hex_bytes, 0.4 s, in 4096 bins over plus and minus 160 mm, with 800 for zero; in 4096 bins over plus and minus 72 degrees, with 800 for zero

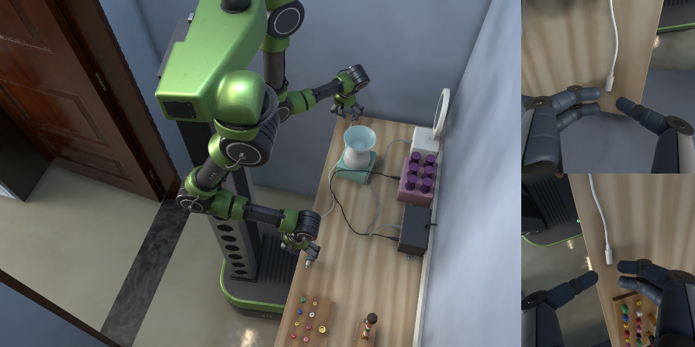R 10 1438 609, 23 97 -8, 91 -24 -34, 24, tips 0 -21 129, 12 20 130, -12 20 131. L 228 1438 1207, 23 97 -9, -91 25 33, 18, tips 0 18 129, 12 -17 131, -12 -17 131. Base. Camera 2318, -8 83 55, 100 10 0

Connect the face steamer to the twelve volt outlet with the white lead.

83C82A8C1847800800CF680080080080080080080080080083E7F28BD7B4807856D1E8008147F98007EF8088007D87FF800800800
